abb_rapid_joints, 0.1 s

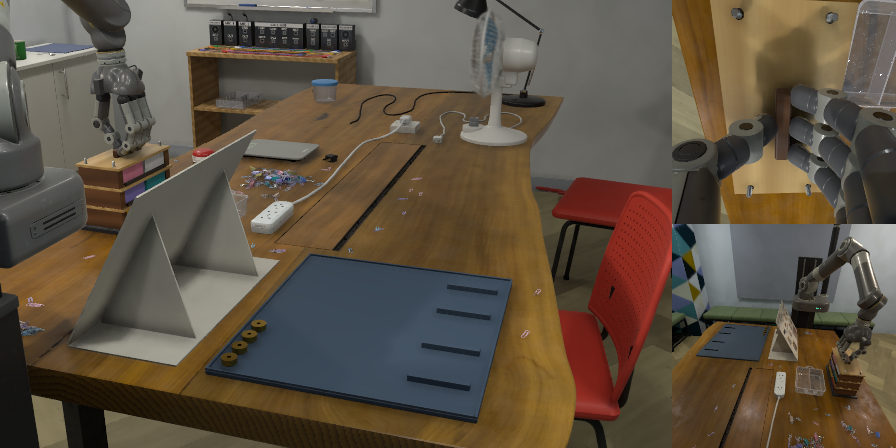R joints -38 46 -30 83 3 68 77, 664 184 175, 0 -6 -100, -4 -100 6, 8, tips 0 -18 175, 30 13 178, 0 14 178, -30 14 178. Torso joints 752. Base. Camera -765 -787 609, 89 30 -35, 32 -95 0
MoveAbsJ [-37.9,46.3,-30.2,82.7,3.1,67.8,77.3], vmax, fine, tool0;
g_MoveTo 8.2;
Set_thumb [0.0,-17.6,175.4];
Set_index [30.3,13.4,178.0];
Set_middle [0.0,14.0,178.0];
Set_ring [-30.3,14.5,177.7];
Set_torso [751.9];
Set_base [0.0,0.0,0.0];

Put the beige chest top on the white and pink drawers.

MoveAbsJ [-37.8,46.4,-30.1,82.6,3.2,67.7,77.3], vmax, fine, tool0;
g_MoveTo 9.6;
Set_thumb [0.0,-19.3,175.5];
Set_index [30.3,15.3,178.1];
Set_middle [0.0,15.7,178.1];
Set_ring [-30.3,16.1,177.9];
